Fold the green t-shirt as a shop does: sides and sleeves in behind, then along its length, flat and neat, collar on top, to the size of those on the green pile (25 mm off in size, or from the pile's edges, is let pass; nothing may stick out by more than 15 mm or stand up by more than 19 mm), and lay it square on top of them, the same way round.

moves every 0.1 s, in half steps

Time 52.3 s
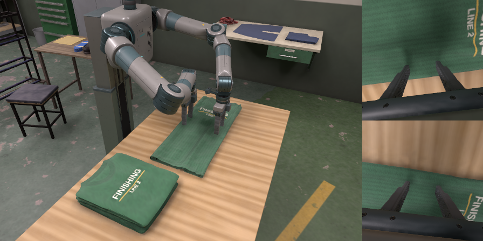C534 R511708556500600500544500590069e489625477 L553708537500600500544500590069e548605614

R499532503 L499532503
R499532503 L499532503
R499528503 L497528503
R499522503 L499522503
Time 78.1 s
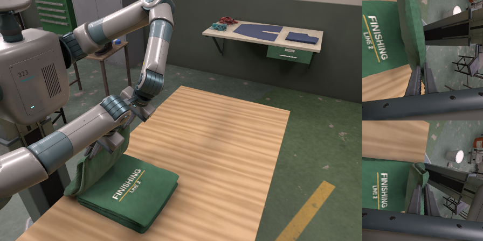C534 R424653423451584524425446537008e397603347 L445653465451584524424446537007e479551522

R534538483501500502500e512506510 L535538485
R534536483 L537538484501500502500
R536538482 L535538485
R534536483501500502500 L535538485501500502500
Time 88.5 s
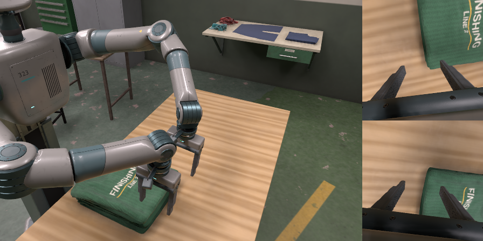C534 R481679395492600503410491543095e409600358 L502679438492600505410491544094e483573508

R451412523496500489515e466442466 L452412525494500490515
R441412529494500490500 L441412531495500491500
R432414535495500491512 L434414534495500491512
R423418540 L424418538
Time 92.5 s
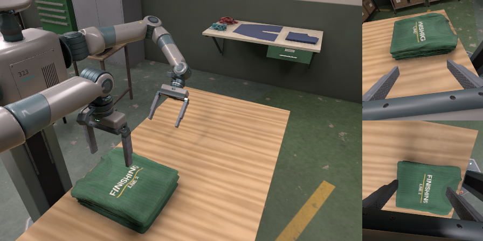C534 R446645412500600499410501544128e393578346 L482673502466564431410500544127e460597614

L508516531483500506500
L505508519
hold
L498498501
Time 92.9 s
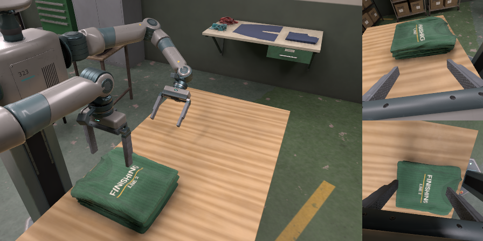C534 R446645412500600499410501544128e393578346 L483675506464557426410500544127e458600616

hold
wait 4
L497498497
hold
hold
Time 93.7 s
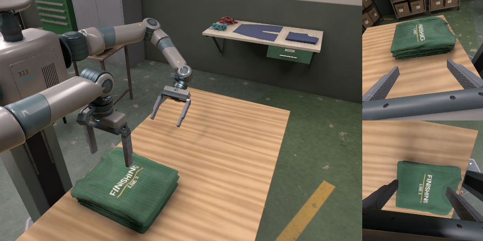C534 R446645412500600499410501544128e393578346 L483675506465558426410500544127e458600616

hold
R499504509500500500497
R500508517500500500493
R502514527
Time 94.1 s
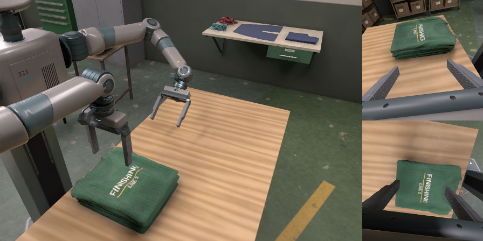C534 R446646414500600499410500544121e394578346 L483675506465558426410500544127e458600616

R501516532500500500495
R501518536
R502520538502500499494e531508525
R503524542e531508525
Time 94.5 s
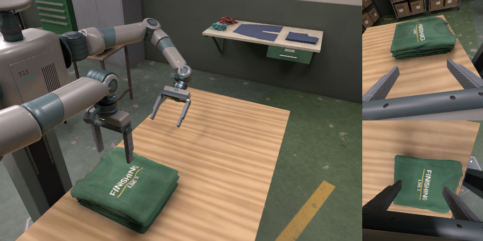C534 R447649421500600500410500544110e399580350 L483675506465558426410500544127e458600616

R505526545502500499494
R505528547
R507530551500500500493 L497496499
R507532553
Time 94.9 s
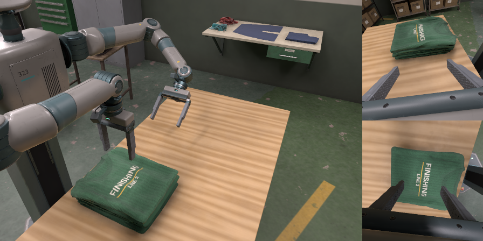C534 R448654429500600500410500544097e405581355 L483675506465558426410500544127e458600616

R506534554500500500494
R508536555
R508538555499500498493
R509538557
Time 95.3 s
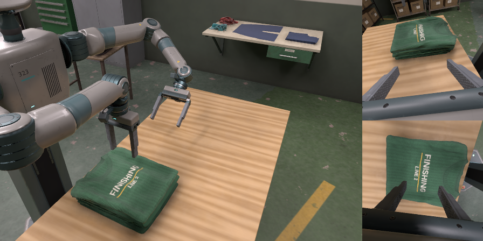C534 R450661439500600499410500544084e412585362 L483675506465558426410500544127e458600616

R510538558502500499494
R510540558
R510542558502500499493
R511542558
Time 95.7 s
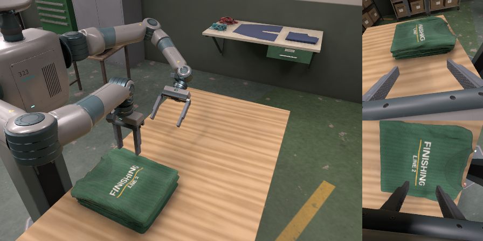C534 R452668449500600500410500544071e419590370 L483675506465558426410500544127e458600616

R510540560499500498494
R513540561
R513540561500500500496e535526557
R511542556e529526553
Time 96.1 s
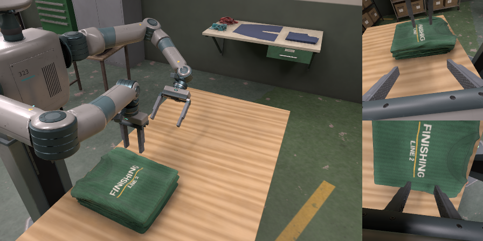C534 R455676460500600499410500544061e425595380 L483675506465558426410500544127e458600616

R510542548
R511544539
R510546531
R507550523
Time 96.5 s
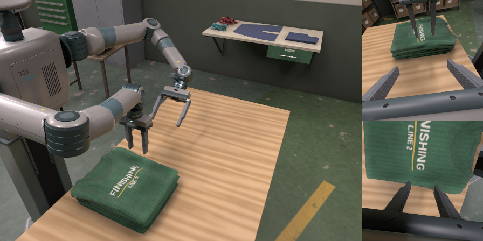C534 R457684467499600499410500544061e429600388 L483675506465558426410500544127e458599616

R504552516
R501550508
R499548503
R498544501
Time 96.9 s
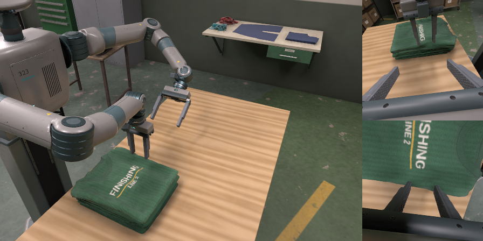C534 R458693468500600500410500544061e430606390 L483675506465558426410500544127e458599616

R499540498
R497534499
R497528499
R498518501
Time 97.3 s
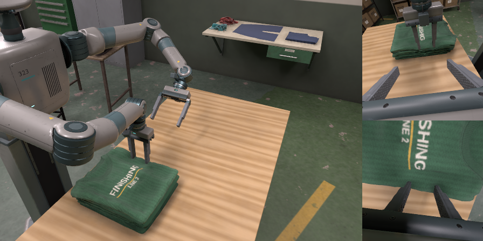C534 R458699468500600500410500544061e429611391 L483675506465558426410500544127e458599616

R497508499
hold
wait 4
R499500496
hold
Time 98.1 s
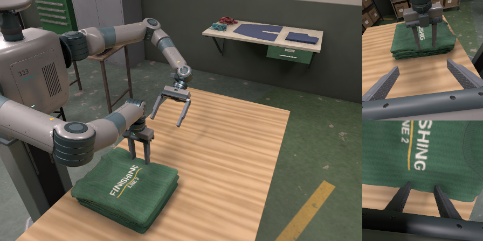C534 R458700468500600500410500544061e429611391 L483675506465558426410500544127e458599616

hold
R497498497
hold
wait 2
R497492499
